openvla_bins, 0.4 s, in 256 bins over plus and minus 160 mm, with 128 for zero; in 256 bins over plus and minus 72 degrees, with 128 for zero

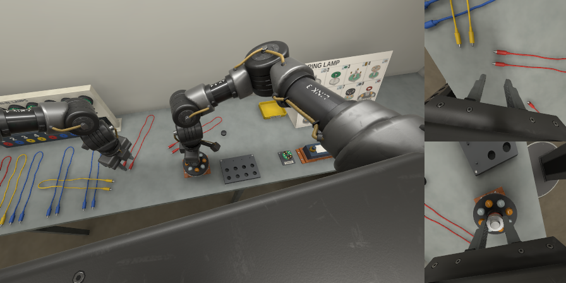R -70 69 721, 0 50 87, 1 87 -50, 33. L -342 86 717, 0 50 86, 32 -82 48, 41. Base. Head -15 60. Camera 1545, 0 -50 -87

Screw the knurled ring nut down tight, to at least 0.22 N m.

128 128 128 128 164 191 64 128 128 128 128 128 128 94 128 128 128 128 128
